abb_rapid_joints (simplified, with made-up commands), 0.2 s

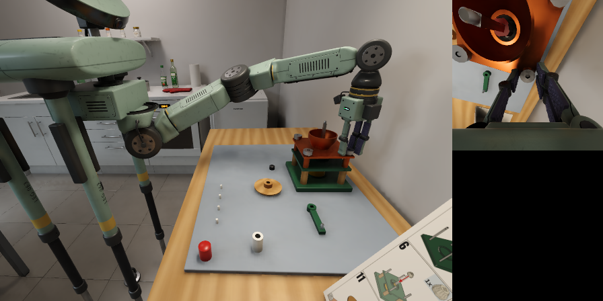R joints -21 116 99 50 65 100 -139, 864 -57 154, 0 0 -100, 94 34 0, 33. Torso joints 610. Base. Camera 551 -617 429, -7 89 -45, 100 6 -4
MoveAbsJ [-21.3,115.9,98.5,50.3,64.7,100.4,-139.1], v10, fine, tool0;
g_MoveTo 33.1;
Set_torso [610.4];
Set_base [0.0,0.0,0.0];

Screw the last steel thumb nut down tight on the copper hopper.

MoveAbsJ [-21.4,116.7,100.1,50.6,63.0,99.7,-158.4], v40, fine, tool0;
g_MoveTo 17.1;
Set_base [0.1,0.0,0.0];
